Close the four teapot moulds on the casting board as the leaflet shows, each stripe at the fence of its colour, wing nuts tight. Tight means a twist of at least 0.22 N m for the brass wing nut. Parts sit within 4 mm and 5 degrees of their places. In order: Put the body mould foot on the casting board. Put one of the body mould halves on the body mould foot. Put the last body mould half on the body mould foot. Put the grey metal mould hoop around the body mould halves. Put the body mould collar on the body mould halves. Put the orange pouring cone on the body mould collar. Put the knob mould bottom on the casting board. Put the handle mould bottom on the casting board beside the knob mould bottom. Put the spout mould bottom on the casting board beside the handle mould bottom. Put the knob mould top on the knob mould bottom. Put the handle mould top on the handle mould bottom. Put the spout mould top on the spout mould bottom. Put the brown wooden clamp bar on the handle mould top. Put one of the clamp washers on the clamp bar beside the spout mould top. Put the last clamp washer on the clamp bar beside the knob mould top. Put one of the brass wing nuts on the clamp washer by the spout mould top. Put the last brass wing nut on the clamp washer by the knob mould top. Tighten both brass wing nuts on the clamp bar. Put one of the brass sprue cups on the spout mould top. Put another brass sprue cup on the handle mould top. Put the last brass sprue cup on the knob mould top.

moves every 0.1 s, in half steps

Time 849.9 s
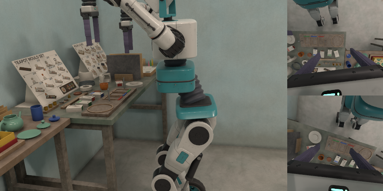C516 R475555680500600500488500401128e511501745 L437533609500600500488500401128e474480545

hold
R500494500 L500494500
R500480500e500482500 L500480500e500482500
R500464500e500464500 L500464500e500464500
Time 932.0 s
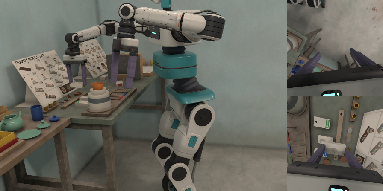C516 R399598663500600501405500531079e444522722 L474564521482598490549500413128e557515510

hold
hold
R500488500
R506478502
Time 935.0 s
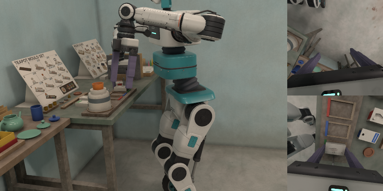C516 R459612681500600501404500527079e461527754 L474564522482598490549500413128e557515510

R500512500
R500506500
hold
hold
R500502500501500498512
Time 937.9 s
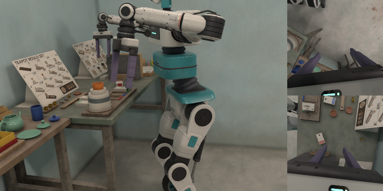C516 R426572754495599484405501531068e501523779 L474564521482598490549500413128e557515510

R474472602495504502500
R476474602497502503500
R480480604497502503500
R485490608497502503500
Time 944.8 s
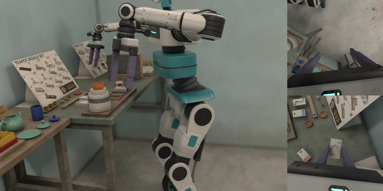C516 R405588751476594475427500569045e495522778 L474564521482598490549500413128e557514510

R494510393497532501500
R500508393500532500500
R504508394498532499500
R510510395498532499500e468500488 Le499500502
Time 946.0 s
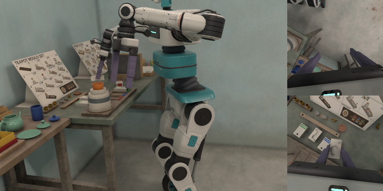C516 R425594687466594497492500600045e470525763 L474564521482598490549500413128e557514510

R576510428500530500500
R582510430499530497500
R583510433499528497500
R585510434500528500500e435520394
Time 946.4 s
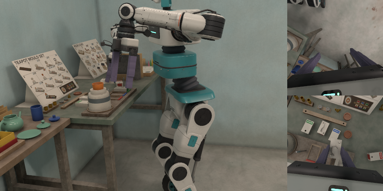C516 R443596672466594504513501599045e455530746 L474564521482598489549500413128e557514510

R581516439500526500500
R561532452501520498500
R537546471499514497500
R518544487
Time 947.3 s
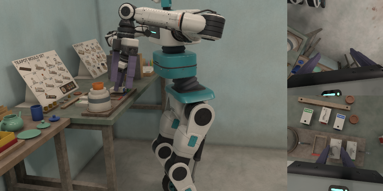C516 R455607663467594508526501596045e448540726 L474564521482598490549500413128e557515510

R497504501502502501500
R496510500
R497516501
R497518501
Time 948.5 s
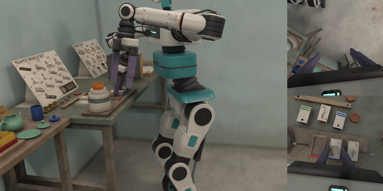C516 R454612663467594510527500596045e448543726 L474564521482598490549500413128e557515510

hold
hold
hold
hold
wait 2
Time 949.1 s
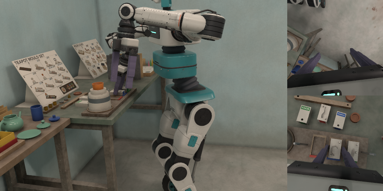C516 R454612663467594510527500596057e448543726 L474564521482598490549500413128e557515510

R500486500
R500470500500500500511
R498448499e489458496
R490434498499502497500e487434501
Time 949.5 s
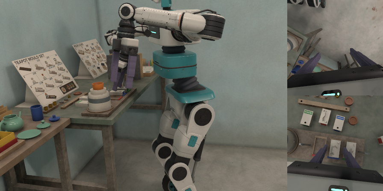C516 R454604663467594509527500596068e447538725 L474564521482598490549500413128e557515510

R457454495497504486500e498446527
R421486494494504476500e510468547
R402502493492506471500e512490537
R399500490490506470500e507494522
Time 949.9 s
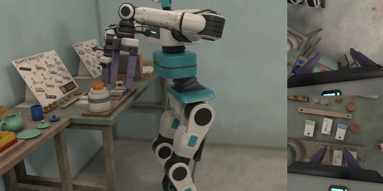C516 R437600661485599506531499595068e448530732 L474564522482598490549500413128e557515510

R401500490490506470500
R401500490489506472500
R401502490489506472500
R405506490488506474500
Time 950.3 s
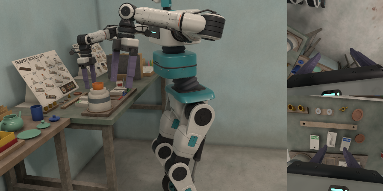C516 R415600659507600498535499594068e447531728 L474564522482598489549500413128e557515510

R426522491491504479500
R453538495494502487500
R477540498
R494532500
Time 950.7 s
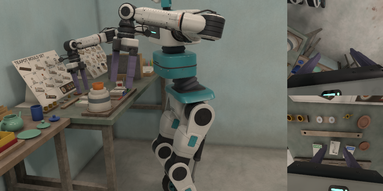C516 R406607658516598494537500593068e445534718 L474564521482598490549500413128e557515510

R500518500
hold
hold
hold
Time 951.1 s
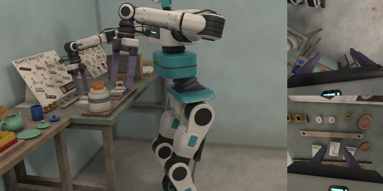C516 R406608658516599494537500593068e445535718 L474564521482598490549500413128e557515510

R500510500
R501520498498500499500
R501530498
R499534497
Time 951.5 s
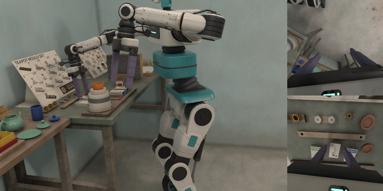C516 R406613658516598493537500593068e445537718 L474564521482598490549500413128e557515510

R501532498
R500522500
R500512500
R500504500
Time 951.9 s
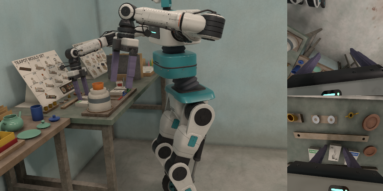C516 R406617657516598493537500593068e445539717 L474564521482598490549500413128e557515510

hold
R500500500500502500460
R500500500500502500460
R500500500500500500460
hold
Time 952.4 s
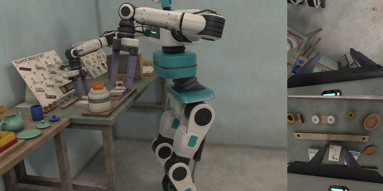C516 R406617657516599493537500593068e446539717 L474564521482598490549500413128e557515510

hold
R500500500500500500460
R500500500500500500490
R500500500500500500490
R500500500500500500490
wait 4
R500488500
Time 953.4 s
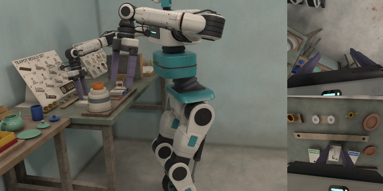C516 R406617657516598493537500593045e446539717 L474564521482598490549500413128e557515510

R500470500
R503446499
R510426497
R531422490501498498500
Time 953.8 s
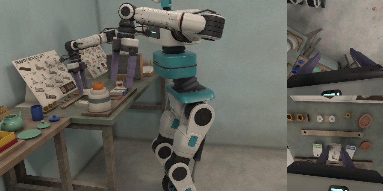C516 R408604657515599493537501593045e445535719 L474564521482598490549500413128e557515510

R558432481501494498500
R582454475501494498500
R597472470501494498500
R601482470501492498500
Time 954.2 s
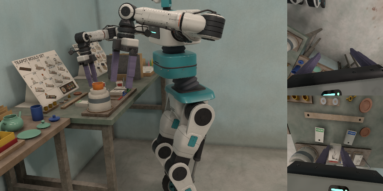C516 R426596651515599495532500595045e446531724 L474564521482598490549500413128e557515510

R599486469499492497500
R587504473499494497500
R570526479501496498500
R541550488501496498500
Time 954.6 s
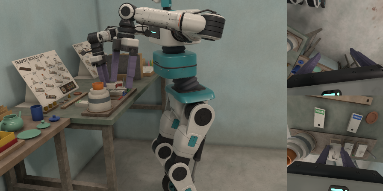C516 R443598646516599495528500596045e446533724 L474564521482598490549500413128e557515510

R517562494
R503554499498500499500
R498534499
R500516500
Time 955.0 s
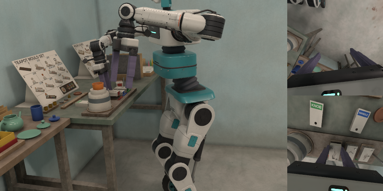C516 R444608646517598495528500596045e447538723 L474564522482598490549500413128e557515510

hold
hold
R499500502
hold
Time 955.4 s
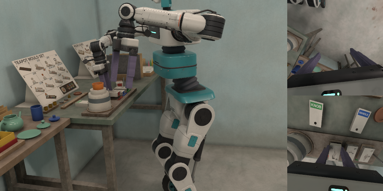C516 R444608646516599495528501596045e447538724 L474564521482598490549500413128e557515510

R500500500
R500502500
R500506500
R500512500
R500516500
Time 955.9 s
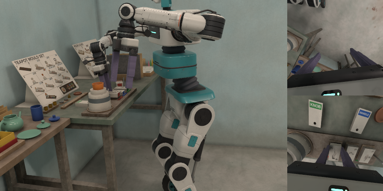C516 R444610646516599495528500596045e447539723 L474564521482598490549500413128e557515510

R500516500
R500514500
R500510500
hold
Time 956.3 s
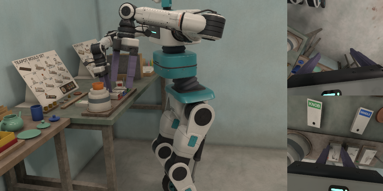C516 R444612646516599495528500596045e447540723 L474564522481598490549500413128e557514510

hold
R500502500
R500492500
R501484498
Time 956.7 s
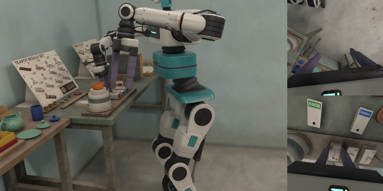C516 R444611646516599495528500596045e447540723 L474565521482598490549500413128e557515510

R501478498
R501486498
R500494500
hold
hold
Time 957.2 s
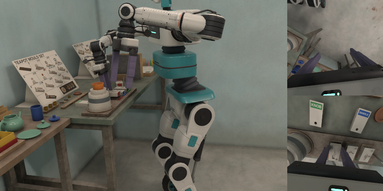C516 R444608646516599495528501596045e447538723 L474564521482598490549500413128e557515510

R499506502
R499510502
R499516502
R500518500
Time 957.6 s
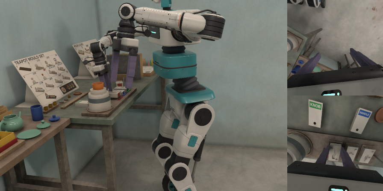C516 R444610646516599495528500596045e447539724 L474564521482598490549500413128e557515510

R501516498
R500510500
R500506500
hold
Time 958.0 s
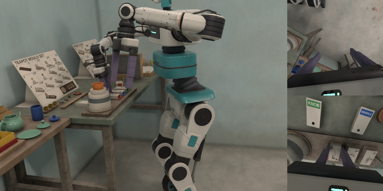C516 R444613646517598495528500596045e447540723 L474564521482598490549500413128e557515510

hold
R500502500501500503512
Re498492499
R500502500500500500500
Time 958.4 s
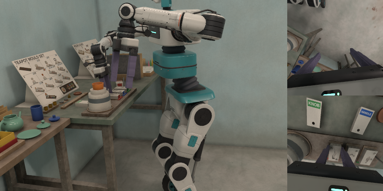C516 R444613646516599495528500596045e447540723 L474564521482598490549500413128e557514510

hold
hold
hold
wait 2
R500488500
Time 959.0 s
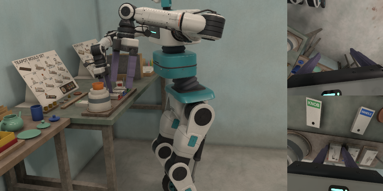C516 R444613646516599495528500596057e447540723 L474564521482598490549500413128e557514510

R500472500
R500446500
R498428499500500500511
R487422495
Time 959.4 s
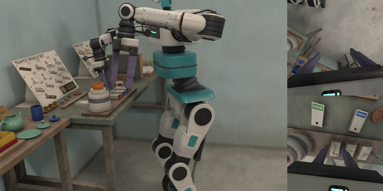C516 R444602646516599495528501596057e446535724 L474564521482598490549500413128e557514510

R469434491
R439470481501504498500
R414504474501506498500
R402520471500506500500
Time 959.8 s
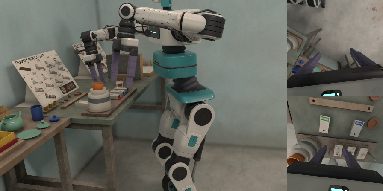C516 R432595642517598495530500595068e444531717 L474564521482598490549500413128e557514510

R400522471501506503500
R402526471501506503500
R406530473499506502500
R431544480
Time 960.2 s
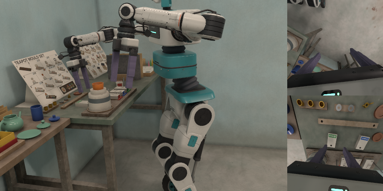C516 R411600636517598494534499594068e443532701 L474564521482598489549500413128e557514510

R459554489
R481548495500502504500
R492536499
R498518499
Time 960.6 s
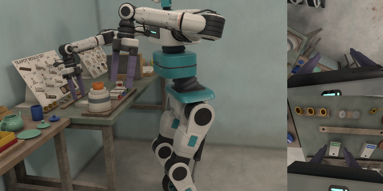C516 R406609635516599494536499593068e444536695 L474564521482598490549500413128e557514510

R500506500
hold
hold
R501508498
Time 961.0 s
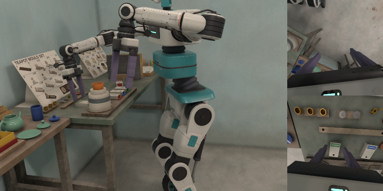C516 R406610635516599494536500593068e444536695 L474564521482598490549500413128e557514510

R501516498499500497500
R501526498
R500532500
R500528500
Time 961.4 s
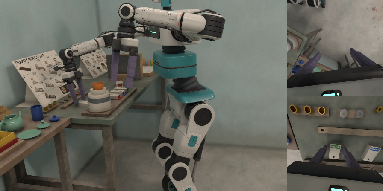C516 R406615634517598494536500593068e445538693 L474564521482598490549500413128e557514510

R500520500
R500510500
hold
hold
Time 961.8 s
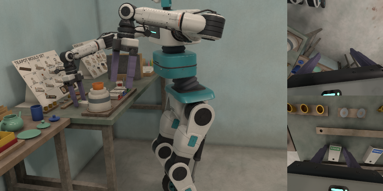C516 R406618634517598494536500593068e445540693 L474564521482598490549500413128e557514510

R500500500500500500460
R500500500500500500460
R500500500500500500460
hold
R500500500500500500460
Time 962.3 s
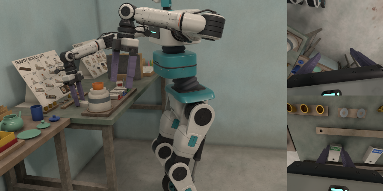C516 R406618634517598494536500593045e445540693 L474564521482598490549500413128e557514510

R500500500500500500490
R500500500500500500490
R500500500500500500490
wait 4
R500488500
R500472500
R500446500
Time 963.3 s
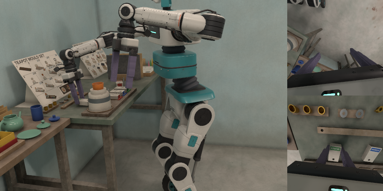C516 R406614634517598494536500593045e445538694 L474564521482598490549500413128e557514510

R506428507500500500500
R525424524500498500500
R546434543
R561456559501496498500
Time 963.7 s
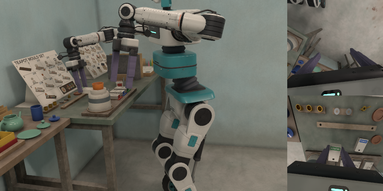C516 R412599641515599494535501594046e443532705 L474564521482598490549500413128e557514510

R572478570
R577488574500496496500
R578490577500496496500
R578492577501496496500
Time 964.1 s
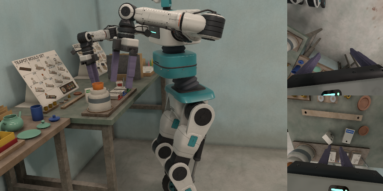C516 R429596657516599494532501595035e447531728 L474564521482598490549500413128e557514510

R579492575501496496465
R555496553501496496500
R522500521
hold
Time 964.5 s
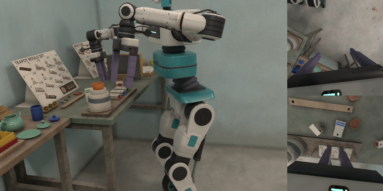C516 R438595666517598495530500595023e452531740 L474564522482598490549500413128e557514510

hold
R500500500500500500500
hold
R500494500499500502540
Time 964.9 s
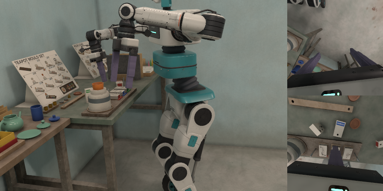C516 R438595666517598495530500595000e452531740 L474564521482598490549500413128e557514510

R500488500499502502540
R492484493503508508540
R477484481508520518540
R465494469514534531532
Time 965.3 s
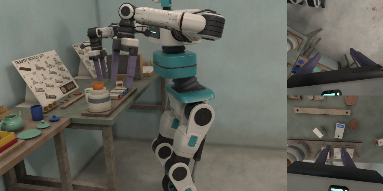C516 R434592663507600497540500592058e451529738 L474564522482598490549500413128e557514510

R452510463521546540500
R447518459529552543500
R445518458535554543500
R451516460538554540500e476482354
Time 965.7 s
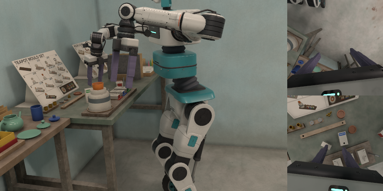C516 R423595654480595523572499569062e444528717 L474564521482598489549500413128e557514510

R456514464539552534500e491468343
R466508472535542526500e506466361
R477504481525528518500e513478398
R488504491513516511500e511486442 Le502498501
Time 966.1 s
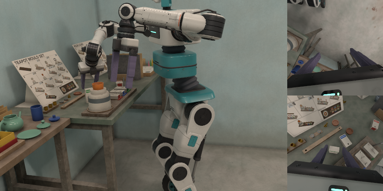C516 R417597648474582550589499546062e444522688 L474564521482598490549500413128e557514510

R494502498
hold
hold
hold
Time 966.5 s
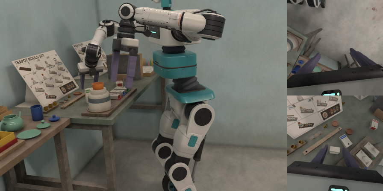C516 R416597648474582551589500545062e445521685 L474564521482598490549500413128e558514510

R501510498
R501520498
R500532500
R500538500
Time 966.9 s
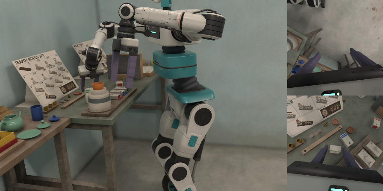C516 R416602648474582551589500545062e445523685 L474564521482598490549500413128e558514510

R502538501
R500534500
R500528500
R500522500
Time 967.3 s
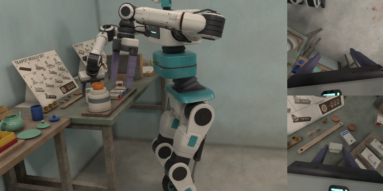C516 R416609648474582551589500545062e445527683 L474564521482598490549500413128e558514510

R500512500
hold
hold
R500500500501500498460
